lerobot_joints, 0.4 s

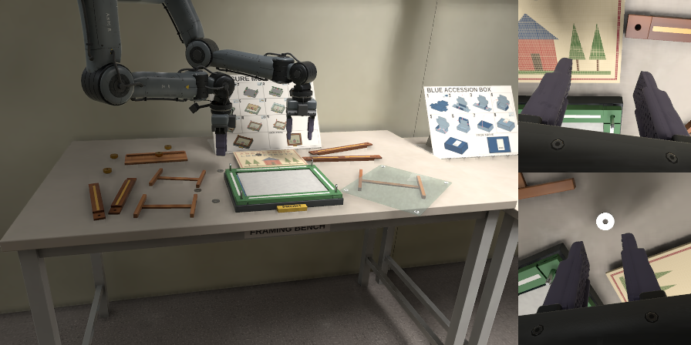R joints -4 5 -54 95 25 -89 28, 269 18 74, 0 0 -100, -2 100 0, 33. L joints 19 -4 -12 69 -21 -88 -52, 521 114 104, 0 0 -100, 100 8 0, 60. Torso joints 639. Base. Camera 437 -1201 485, -3 93 -37, 100 5 3
{"right_j1.pos": -3.9, "right_j2.pos": 4.8, "right_j3.pos": -54.1, "right_j4.pos": 94.9, "right_j5.pos": 24.9, "right_j6.pos": -88.5, "right_j7.pos": 28.1, "right_grip.pos": 35, "left_j1.pos": 19.1, "left_j2.pos": -3.6, "left_j3.pos": -11.7, "left_j4.pos": 69.2, "left_j5.pos": -21.4, "left_j6.pos": -88.3, "left_j7.pos": -51.7, "left_grip.pos": 64, "t1.pos": 639.1, "forward.pos": 0.0, "left.pos": 0.0, "turn_left.pos": 0.0}

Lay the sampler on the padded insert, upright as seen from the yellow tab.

{"right_j1.pos": -3.8, "right_j2.pos": 4.8, "right_j3.pos": -54.0, "right_j4.pos": 95.3, "right_j5.pos": 24.8, "right_j6.pos": -89.1, "right_j7.pos": 28.0, "right_grip.pos": 35, "left_j1.pos": 22.1, "left_j2.pos": -2.1, "left_j3.pos": -10.7, "left_j4.pos": 65.6, "left_j5.pos": -42.0, "left_j6.pos": -86.6, "left_j7.pos": -32.1, "left_grip.pos": 64, "t1.pos": 639.3, "forward.pos": -0.1, "left.pos": 0.0, "turn_left.pos": 0.0}
